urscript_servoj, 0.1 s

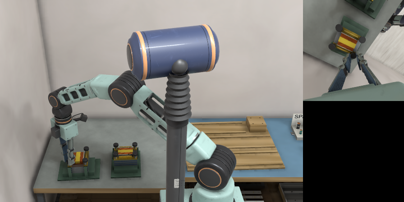R joints -61 51 -11 69 11 61 97, 383 509 97, -1 0 -100, -74 -67 1, 20. Torso joints 347. Base. Camera -963 244 1170, 85 -4 -52, -6 -100 -1
servoj([-1.0683, 0.8949, -0.1947, 1.2065, 0.1846, 1.0614, 1.6890])
rq_move(218)
set_torso([0.347])
set_base([0.000, 0.000, 0.0000])

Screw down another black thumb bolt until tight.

servoj([-1.1244, 0.9066, -0.2946, 1.2047, 0.2652, 1.0718, 2.0888])
rq_move(233)
set_base([0.000, 0.000, -0.0001])
